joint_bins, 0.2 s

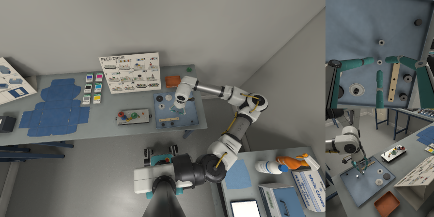R joints 95 53 -96 116 -93 85 89, 433 -166 850, 0 0 -100, -90 43 0, 30, tips 0 -22 199, 19 10 199, -19 11 200. Torso joints 292. Base. Camera 105 -15 1791, 36 -4 -93, -12 -99 0

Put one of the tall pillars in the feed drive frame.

125 128 127 127 125 125 128 38 128 130 128 126 127 127 132 126 127 128 128 128 128
